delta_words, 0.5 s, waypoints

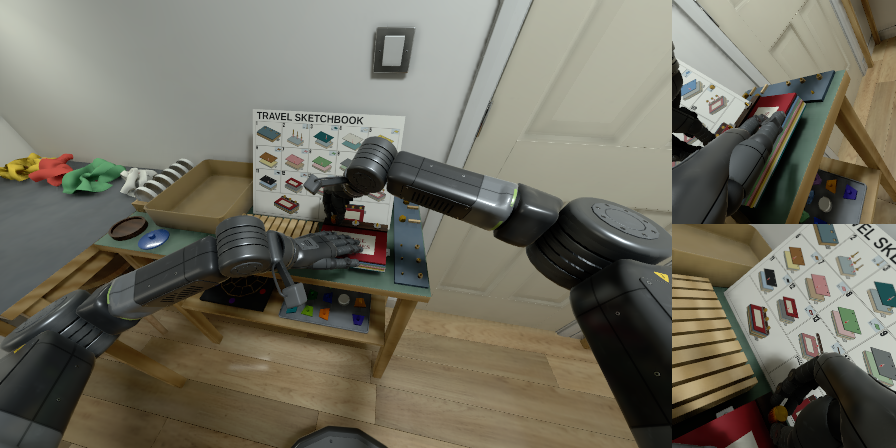R -7 379 432, -5 100 0, -41 -2 91, 13, tips 11 33 124, 24 61 126, 5 60 125, -10 43 56, -22 42 51. L -29 425 284, 9 99 8, -77 12 -62, 30, tips 56 -104 75, 27 -143 97, 4 -154 102, -18 -145 98, -40 -123 85. Base. Head 4 33. Camera 1257, -1 68 73, 100 1 0

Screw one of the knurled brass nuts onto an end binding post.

R right 2 down 2 away 1 tipaway 2 ccw 52 open 9t504496500i499504499m501505500r500497509l501498508 L left 2 down 11 near 1 tipnear 3 tipleft 3 close 15t500500500i500500500m500520518r500501501l500501501 B500500500
